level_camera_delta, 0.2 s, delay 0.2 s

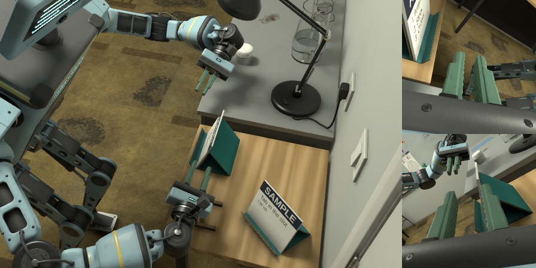R 6 907 673, 27 -6 96, 91 34 -24, 30. L 8 915 991, -46 38 -80, -87 -38 33, 13. Base. Camera 1807, 1 75 66, 100 -1 0

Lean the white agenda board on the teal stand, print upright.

done
